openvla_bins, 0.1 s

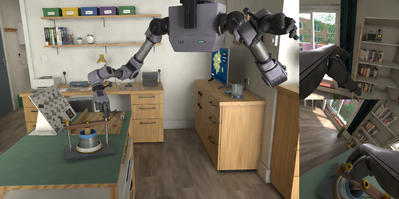R -242 84 1385, 2 97 25, 41 22 -88, 21, tips 14 32 124, 22 67 125, 5 69 125, -11 40 62, -27 37 56. L 369 -196 789, -51 73 -45, -44 23 87, 96, tips 15 12 123, 26 -105 124, 5 -106 125, -16 -106 122, -40 -102 103. Base. Camera 607, -2 -97 -24

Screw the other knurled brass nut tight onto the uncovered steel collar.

128 128 128 128 169 138 16 128 128 128 128 128 128 128 128 128 128 128 127 128 128 128 128 128 128 128 128 128 255 128 128 128 128 128 128 128 128 128 128 128 128 128 128 128 128 128 128
